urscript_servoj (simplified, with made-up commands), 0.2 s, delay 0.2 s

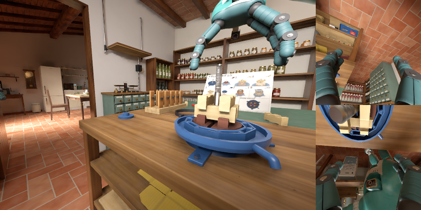R joints 95 80 -39 113 -52 106 22, 375 -211 203, -27 26 -93, -71 -70 1, 120, tips 0 -69 145, 12 67 147, -12 68 147. L joints 112 78 -84 63 -70 76 67, 652 405 125, 25 -17 -95, 54 84 -1, 119, tips 0 68 145, 12 -68 147, -12 -68 147. Torso joints 402. Base. Head -14 8. Camera 188 -22 149, 96 -24 -14, -24 -97 0
right: servoj([1.6559, 1.3972, -0.6727, 1.9650, -0.9119, 1.8459, 0.3858])
right: rq_move(13)
right: set_thumb([0.000, -0.069, 0.145])
right: set_index([0.012, 0.067, 0.147])
right: set_middle([-0.012, 0.068, 0.147])
left: servoj([1.9628, 1.3625, -1.4691, 1.1034, -1.2186, 1.3178, 1.1652])
left: rq_move(14)
left: set_thumb([0.000, 0.068, 0.145])
left: set_index([0.012, -0.068, 0.147])
left: set_middle([-0.012, -0.068, 0.147])
set_torso([0.402])
set_base([0.000, 0.000, 0.0000])
set_head([-0.2405, 0.1421])

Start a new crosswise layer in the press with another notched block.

right: servoj([1.6920, 1.5062, -0.7733, 1.9689, -1.0000, 1.8975, -0.0157])
right: set_index([0.012, 0.068, 0.147])
left: servoj([2.0390, 1.4967, -1.4948, 1.4430, -1.3193, 1.2798, 1.6114])
left: rq_move(38)
left: set_thumb([0.000, 0.062, 0.146])
left: set_index([0.012, -0.061, 0.147])
left: set_middle([-0.012, -0.061, 0.147])
set_base([0.000, 0.000, 0.0001])
